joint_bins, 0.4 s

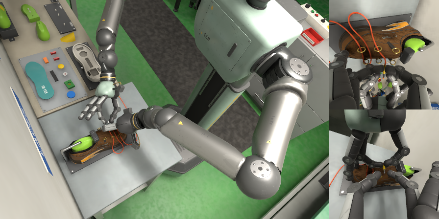R joints 48 53 -72 113 -22 -5 112, 544 -30 954, 39 79 -48, 83 -9 54, 13, tips 0 -16 145, 23 102 129, 0 15 147, -23 102 129. L joints 92 33 -114 115 -32 -30 -32, 554 1 942, 48 -44 -76, 84 -3 54, 0, tips 0 11 128, 23 -85 142, 0 -7 130, -23 -85 142. Torso joints 778. Base. Camera 713 324 1779, -41 -30 -86, -82 54 20

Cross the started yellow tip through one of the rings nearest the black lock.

118 125 129 89 146 203 98 27 128 128 128 128 128 128 128 128 128 128 128 128 145 86 133 116 50 122 205 0 128 128 128 128 128 128 128 128 128 128 128 128 128 128 128 128
